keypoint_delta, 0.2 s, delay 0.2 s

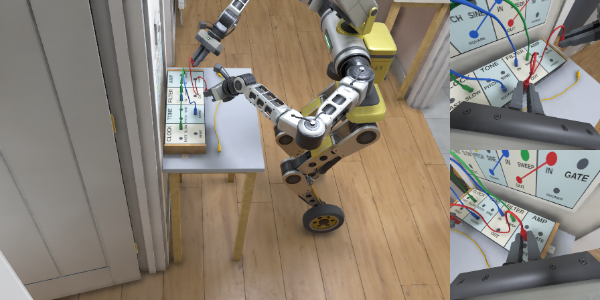R -50 1167 1435, -58 67 -46, -68 -7 73, 10. L 8 1165 1258, -59 67 46, 67 8 73, 9. Base. Camera 1293, 5 76 64, 100 -6 0

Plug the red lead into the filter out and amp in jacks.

R474547481466456489482460477 L475547550467456511482461521 B500500500
